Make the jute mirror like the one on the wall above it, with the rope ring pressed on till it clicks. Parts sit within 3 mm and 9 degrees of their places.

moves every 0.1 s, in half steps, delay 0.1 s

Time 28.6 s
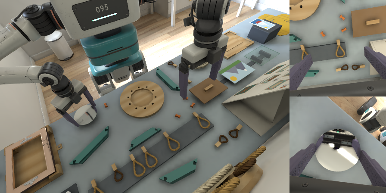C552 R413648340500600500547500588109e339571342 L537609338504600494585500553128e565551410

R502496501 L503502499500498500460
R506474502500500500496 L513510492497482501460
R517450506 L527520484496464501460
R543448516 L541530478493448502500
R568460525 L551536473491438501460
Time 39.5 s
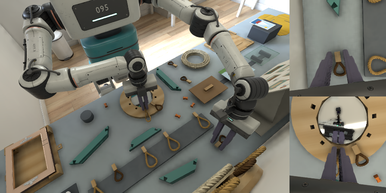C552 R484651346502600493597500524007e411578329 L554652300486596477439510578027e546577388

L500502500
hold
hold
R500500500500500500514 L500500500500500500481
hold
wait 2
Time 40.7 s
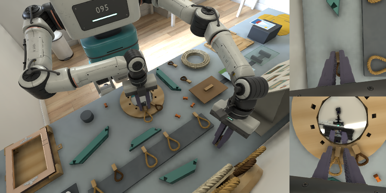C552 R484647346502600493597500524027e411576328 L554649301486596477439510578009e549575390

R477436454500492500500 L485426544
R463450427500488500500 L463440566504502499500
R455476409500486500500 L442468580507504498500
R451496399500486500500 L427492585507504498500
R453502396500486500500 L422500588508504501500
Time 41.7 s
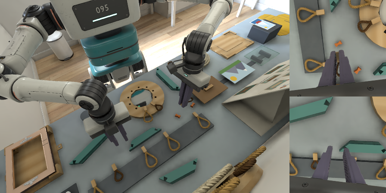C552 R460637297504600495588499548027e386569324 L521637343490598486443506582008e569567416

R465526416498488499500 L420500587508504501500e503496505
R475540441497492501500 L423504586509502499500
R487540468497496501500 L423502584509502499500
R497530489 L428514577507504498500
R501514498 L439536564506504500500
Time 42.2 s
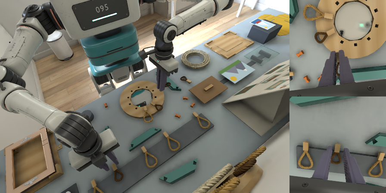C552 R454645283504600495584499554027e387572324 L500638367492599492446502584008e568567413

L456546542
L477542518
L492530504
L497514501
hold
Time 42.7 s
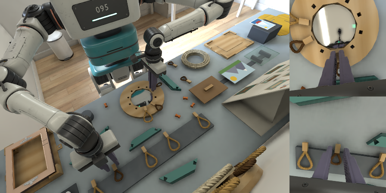C552 R454646283504600494584500554027e387573324 L494647372491599494446500584008e566573411

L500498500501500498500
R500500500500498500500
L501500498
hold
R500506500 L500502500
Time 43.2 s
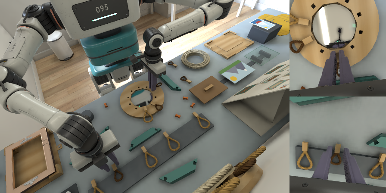C552 R454646283504600494584500554027e387573324 L494647372492600494446500584008e566573410

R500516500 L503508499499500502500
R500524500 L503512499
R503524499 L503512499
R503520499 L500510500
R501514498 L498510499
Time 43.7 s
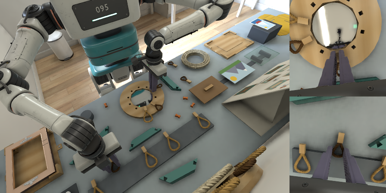C552 R454651283504600495584500554027e388575325 L494650372491599494446500584008e566574411

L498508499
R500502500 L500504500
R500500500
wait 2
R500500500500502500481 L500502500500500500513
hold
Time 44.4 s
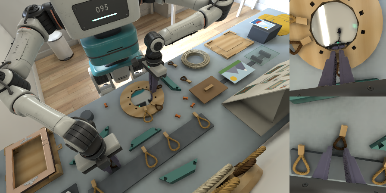C552 R454652282504600494584500554027e388575325 L494651372491599494446500584008e566575411

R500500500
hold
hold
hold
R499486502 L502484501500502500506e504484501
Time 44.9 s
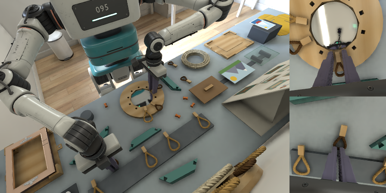C552 R454652282504600494584500554006e388575325 L494651372491599494446500584021e566575411

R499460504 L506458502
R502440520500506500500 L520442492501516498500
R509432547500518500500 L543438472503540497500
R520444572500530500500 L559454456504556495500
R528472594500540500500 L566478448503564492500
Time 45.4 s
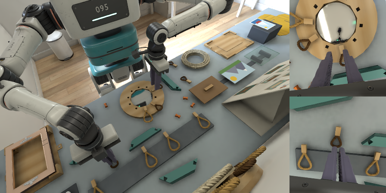C552 R456638290504600493589500545006e384569324 L501638368492600497465500594027e568566413

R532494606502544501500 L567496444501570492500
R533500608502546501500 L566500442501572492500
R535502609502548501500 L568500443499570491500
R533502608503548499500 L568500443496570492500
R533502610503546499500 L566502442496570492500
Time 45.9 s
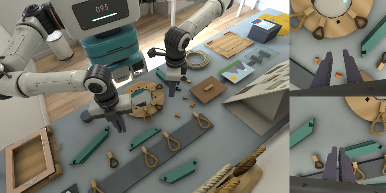C552 R465636319500600492600500504006e391570324 L520637352498600501530500595027e567565411

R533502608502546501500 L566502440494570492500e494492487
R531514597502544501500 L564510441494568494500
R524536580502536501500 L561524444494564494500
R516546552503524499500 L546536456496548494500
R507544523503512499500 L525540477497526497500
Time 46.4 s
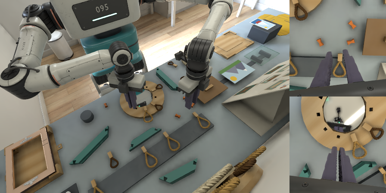C552 R473642345497600493594500466006e404575326 L537641337503600496580500560027e565566407

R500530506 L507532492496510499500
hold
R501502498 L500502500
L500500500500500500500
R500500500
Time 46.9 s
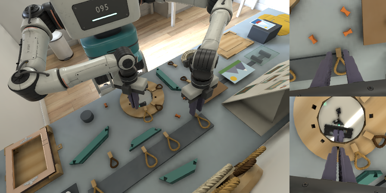C552 R473647346497600494593500463006e404577327 L539646334504600494585500553027e565568407

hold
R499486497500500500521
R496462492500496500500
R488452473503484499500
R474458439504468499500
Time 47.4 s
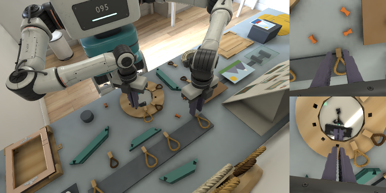C552 R473642345498600494594500466006e401574326 L539646335503600494585500553027e565568407

R461472413506456500500
R458488404509452499500
R455498401509450499500
R454500398506448500500
R453500400506448502500
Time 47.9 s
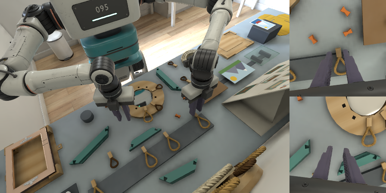C552 R461637320500600501600500508027e385571324 L539646335503600494585500553027e565568407

R455500401508448503500
R458512410505452504500
R462532424503460503500
R473544449501472503500
R487542477499486502500
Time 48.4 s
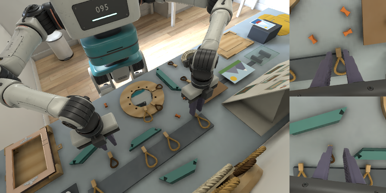C552 R450641296496600507587499548027e385572324 L539646335504600494585500553027e565568407

R496530494
R500514500498498499500
hold
R500500500500500500500
hold
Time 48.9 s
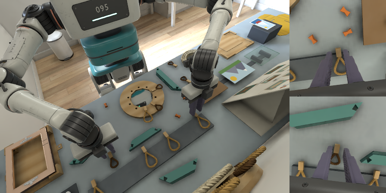C552 R449646294496600507585500552027e385574325 L539646335503600494585500553027e565568407

hold
R497510501500502500500
R496522501500504500500
R496526501
R500524500
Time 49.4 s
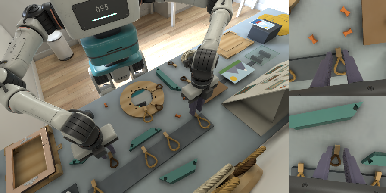C552 R448649294496600507586500551027e385575325 L539646335503600494585500553027e565568407

R500516500
R499510502499500502481
hold
R500502500
hold
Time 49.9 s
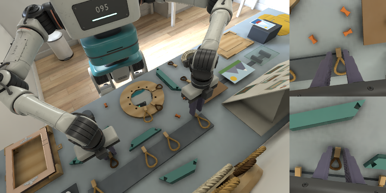C552 R448653295495600507586501551019e386576325 L539646335503600494585500553027e565568407

hold
hold
R500496500
R503470499
R506442502501504498497
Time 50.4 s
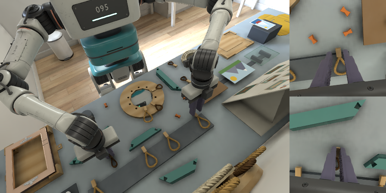C552 R448652294495600507586501551009e386575325 L539646335503600494585500553027e565568407

R518428527499516497500
R532432557496530499500
R544458584494542498500
R549486601492550497500
R551498608492552497500
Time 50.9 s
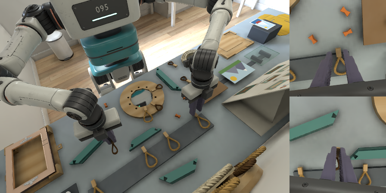C552 R456637309499600503596500527008e385570324 L539646335503600494585500553027e565568407

R550500609492552499500
R550502609494554500500
R549504607494554500500
R540522594494548500500
R532540574496538501500
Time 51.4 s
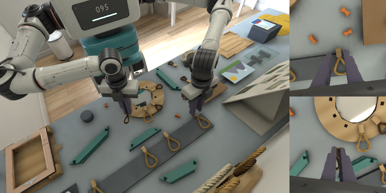C552 R470637339499600495597500477008e399573325 L539646335503600494585500553027e565568407

R519546544497524501500
R505540516500510500500
R501524503
hold
hold
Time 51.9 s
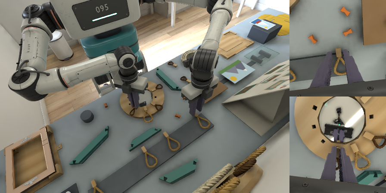C552 R473647347497600494593500463008e404577327 L539646334504600494585500553027e565568407

hold
R496506499 L502510501
R495514496 L504522499500498500500
R497514497 L504526499
R500512500 L503522499
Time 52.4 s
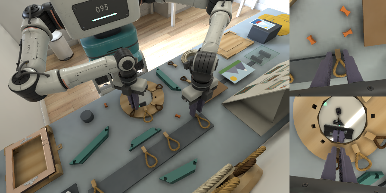C552 R473649346497600494593500463008e403578327 L540649335503600494584500554027e565569407

R500512500 L501516498
R500510500 L501510498
R500506500
hold
hold
R500502500500500500513 L500500500500500500481
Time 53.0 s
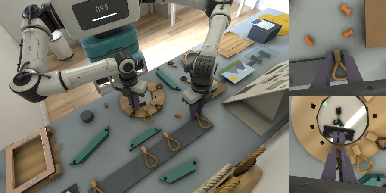C552 R473651346497600494593500463008e403579327 L540652334504600494584500554027e564571407

hold
hold
hold
hold
hold
R500484500500500500506 L499484502
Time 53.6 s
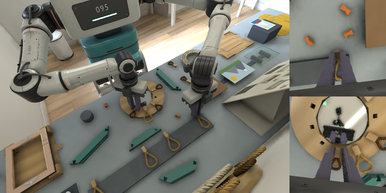C552 R473651346497600494593500463021e403579327 L540652334504600494584500554010e564571407

R503456499500498500500 L497456503
R508438477500486500500 L485438514500484500500
R513438443500466500500 L464434532500458500497
R517454411500448500500 L449450546500440500500
R520480391500438500500 L441476550500432500500
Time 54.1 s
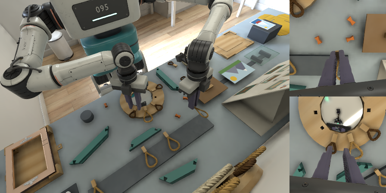C552 R475637335499600493599500486027e402571326 L533637341505600495566501575008e566564409

R522496383498434499500 L441494550502430501500e499492496
R521500380498432499500 L439500549502428501500e495494490
R521508387498436499500 L439502551502426501500e495498490
R519524399498444499500 L439502551499426502500
R514538427498458499500 L439500551499426502500
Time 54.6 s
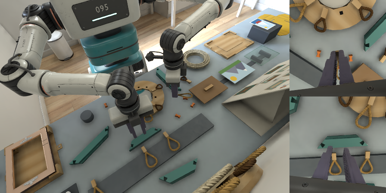C552 R481639304503600495589500545027e406570326 L516637355507600499503501600007e565563407

R508542463496478499500 L439500551501426503500
R504534487496492499500 L437500549501428503500
L439502551500428500500
R502504501 L439502551500426500500
L437502551501426503500e479502474
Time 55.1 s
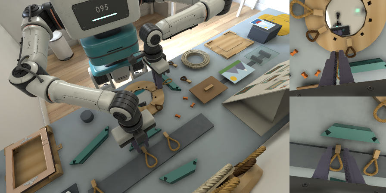C552 R482645298504600494584500554027e408573327 L499637369506600503438501578007e561566402

R500502500 L439514549501430503500e477506473
L447532545500434500500e479522476
L461542535500450500500e484536484
L478544520499474502500e491532495
L493534508501490503500
